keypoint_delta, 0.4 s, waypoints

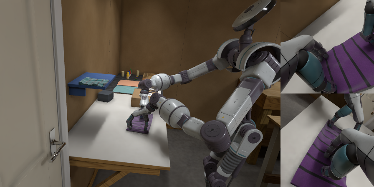R 77 649 1399, 0 100 0, -16 0 -99, 26, tips 22 35 153, 30 81 155, 6 81 154. L 32 649 1212, -1 100 0, 99 1 -15, 80, tips 21 -8 154, 30 -108 155, 6 -108 154. Base. Camera 1509, 2 32 95, 100 -7 0

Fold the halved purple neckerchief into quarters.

R506503499503500496498500506t500500500i500500499m500500500 L493503503491501493507500507t501495500i500505500m500503500 B500501500
